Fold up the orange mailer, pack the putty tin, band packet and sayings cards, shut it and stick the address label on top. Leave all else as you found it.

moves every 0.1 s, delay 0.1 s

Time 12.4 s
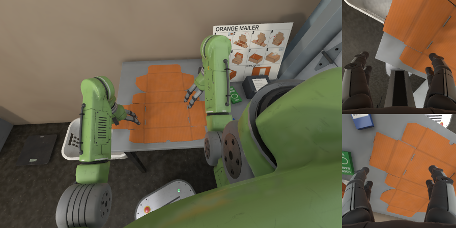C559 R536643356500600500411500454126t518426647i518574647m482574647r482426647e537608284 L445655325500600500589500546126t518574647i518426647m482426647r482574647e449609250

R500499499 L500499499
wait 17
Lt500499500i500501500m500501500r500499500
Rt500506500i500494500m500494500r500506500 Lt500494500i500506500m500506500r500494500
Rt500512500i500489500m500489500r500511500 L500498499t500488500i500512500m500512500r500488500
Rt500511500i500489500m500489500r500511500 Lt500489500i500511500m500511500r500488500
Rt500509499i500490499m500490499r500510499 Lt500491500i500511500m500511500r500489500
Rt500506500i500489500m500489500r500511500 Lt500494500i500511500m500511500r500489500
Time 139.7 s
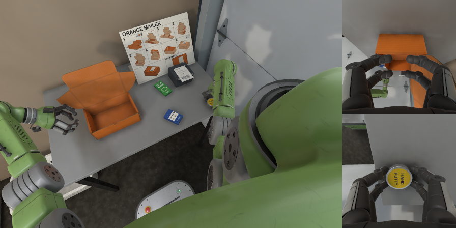C560 R560683376500600500454500589043t518470647i518530647m482529647r482470647e545617300 L393657335557577529454500589026t518521631i518479630m482479630r482521630e411613261

R500496499t500514496i500477493m500477493r500521494
R500490499i500479494
R500481499i500480494m500480494
R500469499
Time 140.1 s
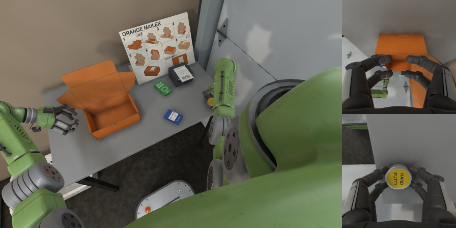C560 R560680376500600500454500589041t519471647i518527646m482527646r482471646e545616300 L393657335557577529454500589026t518521631i518479630m482479630r482521630e411613261

R499460499
R498457499
R491459498
R476464496
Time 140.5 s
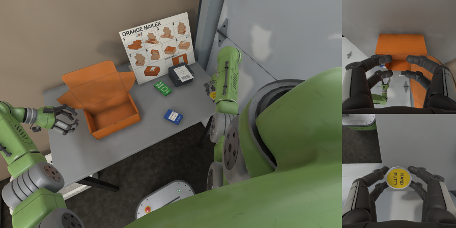C560 R559663376500600501454500589041t519471647i518527646m482527646r482471646e544609300 L393657335557577529454500589026t518521631i518479630m482479630r482521630e411613261

R460473493e487489495
R448486492e484495494
R442495491e483500494
R440500491e483505495 Le499499501
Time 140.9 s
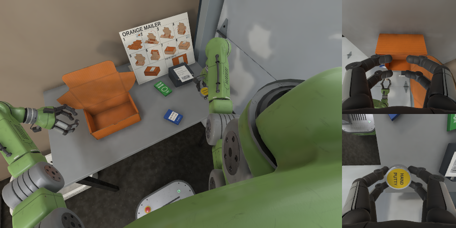C559 R542657374501600500454500589041t519471647i518527646m482527646r482471646e540606298 L393657335557577529455500589026t518521631i518479630m482479630r482521630e411613261

R441500491e483503497
R441500491e483499499
R441500491e483496501
R440501491e482497503
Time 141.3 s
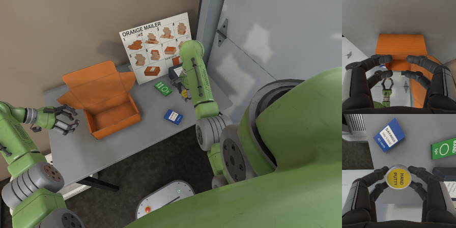C560 R515658370501600500454500589041t519471647i518527646m482527646r482471646e531607296 L393657335557577529455500589026t518521631i518479630m482479630r482521630e411613261

R440500491
R441500490
R441500491
R442500491
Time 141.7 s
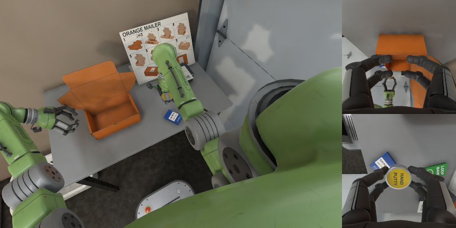C560 R493658368501600500454501589041t519471647i518527646m482527646r482471646e525606297 L393658335557577529454500589026t518521631i518479630m482479630r482521630e411613261

R442500491
R442499491
R441499491
R441499492
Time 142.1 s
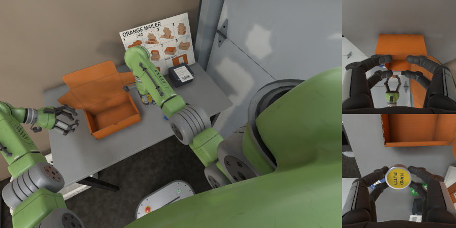C560 R469658364501600500454501589041t519471647i518527646m482527646r482471646e514603301 L393658335557577529454500589026t518521631i518479630m482479630r482521630e411613261

R442500492e465493512 Le499498501
R443500492
R452499492
R472498495
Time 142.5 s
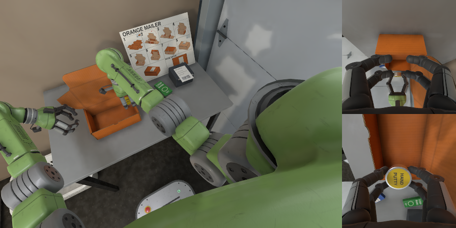C560 R444658361501600499454501589041t519471647i518527646m482527646r482471646e500598306 L393657335557577529454500589026t518521631i518479630m482479630r482521630e411612261

hold
R502499500
hold
hold
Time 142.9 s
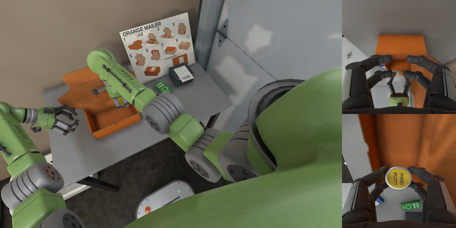C560 R440658361500600500454500589041t519471647i518527646m482527646r482471646e496596307 L393657335557576529454500589026t518521631i518479630m482479630r482521630e411612261

hold
hold
hold
R502499500
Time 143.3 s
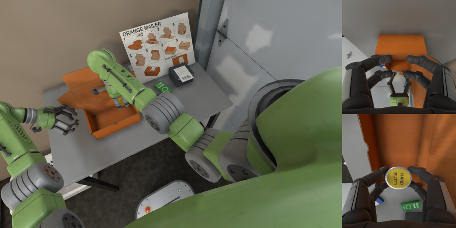C560 R440658361500600500454500589041t519471647i518527646m482527646r482471646e496597307 L393657335557576529454500589026t518521631i518479630m482479630r482521630e411612261

hold
hold
hold
R501515499e499498502 Le499504502
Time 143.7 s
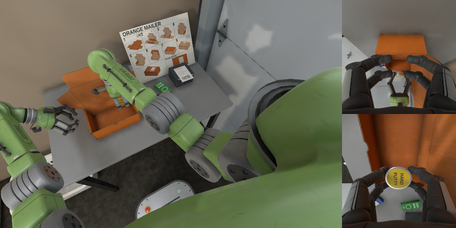C560 R440658361500600500454500589041t519471647i518527646m482527646r482471646e496597307 L393657335557576529454500589026t518521631i518479630m482479630r482521630e411612261

R501531498
R502539498
R501537499
R502534499
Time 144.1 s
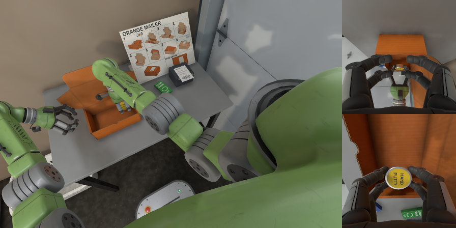C560 R440672361500600499454501589041t519471647i518527646m482527646r482471646e495600307 L393657335557576529454500589026t518521631i518479630m482479630r482521630e411613261

R501529499
R501521499
R501514499
R502507499
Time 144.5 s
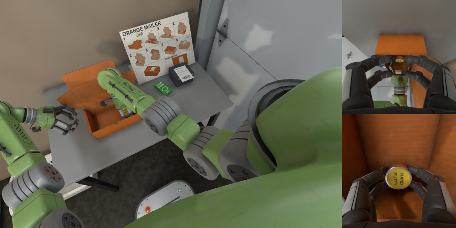C560 R440682360500600500454501589041t519471647i518527646m482527646r482471646e495603308 L393657335557576529454500589026t518521631i518479630m482479630r482521630e411613261

hold
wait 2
R501500499t500510497i501485496m501485496r501516496
Rt500504499i500495499m500495499r500506499
Rt500499500i500501500m500501500r500499500
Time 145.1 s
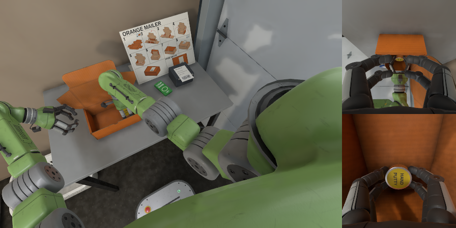C560 R440683361500600500454500589041t519471646i518528646m482527646r482471646e495604308 L393657335557576529454500589026t518521631i518479630m482479630r482521630e411613261

R502497499t500499500i500501500m500501500r500499500
R502490499t500498500i500501500m500501500r500498500
R501480500t500498500i500502500m500502500r500498500
R501467500t500495500i500506500m500507500r500495500
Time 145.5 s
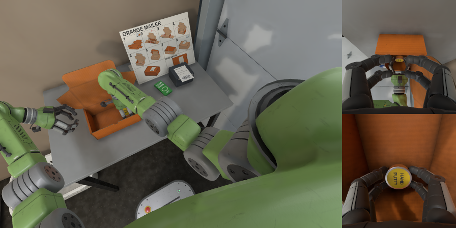C560 R440679360500600500454500589046t519468647i518530646m482529647r482468647e495603307 L393657335557576529454500589026t518521631i518479630m482479630r482521630e411613261

R501457499500499500500t500489500i500512500m500513500r500489500
R502453499500498500500t500486500i500515500m500516500r500486500
R506455501500495500500
R516466507500482499500t500495500
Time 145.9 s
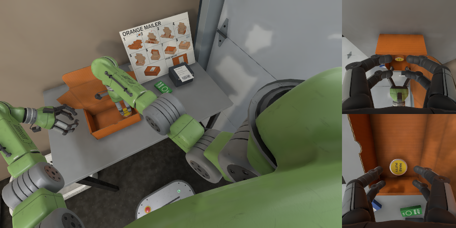C559 R440661361499600501451499587074t519454647i518544647m482544647r482455647e497596306 L393657335557576529455500589026t518521631i518479630m482479630r482521630e411613261

R527481512499468499500r500498500
R533492516499459499500
R536497517500456500500
R537499517500455500500
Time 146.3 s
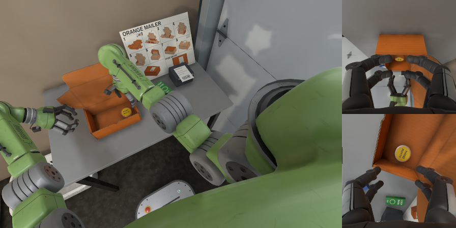C560 R450656366500600500418500557077t519453647i518546646m482546647r482454647e501596307 L393657335557576529454500589026t518521631i518479630m482479630r482521630e411613261

R537500517500455499500
R536500517500455499500
R536500519500455499500
R538500525500456500500
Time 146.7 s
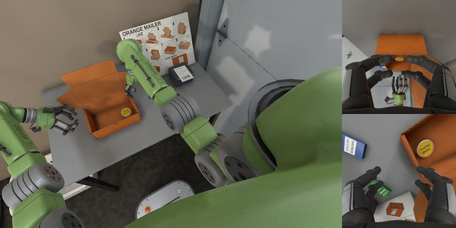C560 R465656373500600500400500496077t519453647i518546646m482547647r482454647e508600309 L393657335557576529454500589026t518521631i518479630m482479630r482521630e411613261

R540501531500458500500
R538501540500465500500
R536501547501474499500
R532501552501483499500
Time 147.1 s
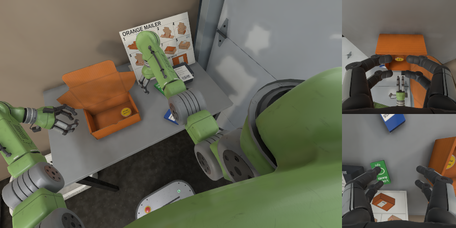C559 R481657388499600499417499444077t519453647i518546646m482547647r482454647e513602316 L393657335557577529454500589026t518521631i518479630m482479630r482521630e411613261

R527501550501489500500
R516499533
R507499513
hold
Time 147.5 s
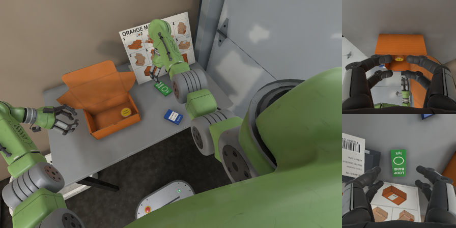C560 R490658404500600499426499433077t519453647i518546646m482547647r482453647e516596330 L393657334557577529454500589026t518521631i518479630m482479630r482521630e411613260

hold
hold
hold
hold
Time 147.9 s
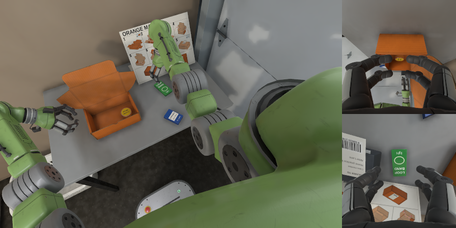C560 R490658404500600500425500434077t519453647i518546646m482547647r482453647e516596331 L393657335557576529454500589026t518521631i518479630m482479630r482521630e411613261

hold
R499515498500499500500t499503500i500496500m500496500r500503500
R498532497t499508500i500489500m500489500r500510500 L501499498
R498540497t500503500i500496500m500496500r500504500
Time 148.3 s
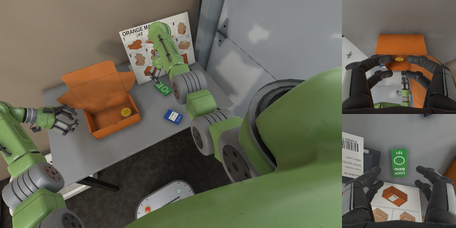C560 R490664404500600499426500433070t518456647i518542647m482543647r482457647e515599331 L393657334557577529454500589026t518521631i518479630m482479630r482521630e411613261

R497538499t500499500i500503500m500502500r500498500
R498535498
R500530498i500504500
R501522498
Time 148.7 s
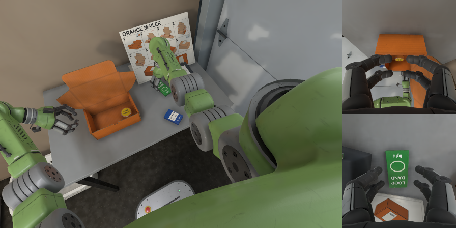C560 R489678404500600499426500433072t518456647i518544647m482544647r482456647e515601332 L393657334557577529454500589026t518521631i518479630m482479630r482521630e411613260

R501515498
R500507499
hold
R501499499
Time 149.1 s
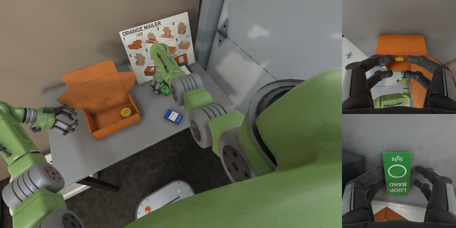C560 R489683404500600500426500433073t518455647i518545647m482544647r482455647e514602333 L393657334557577529454500589026t518521631i518479630m482479630r482521630e411613260

R501499498
Rt500503500i500497500m500497500r500503500
Rt500505500i500495500m500495500r500505500
Ri500495500m500495500
Rt500505500i500495500m500495500r500505500
Rt500505500i500495500m500495500r500505500
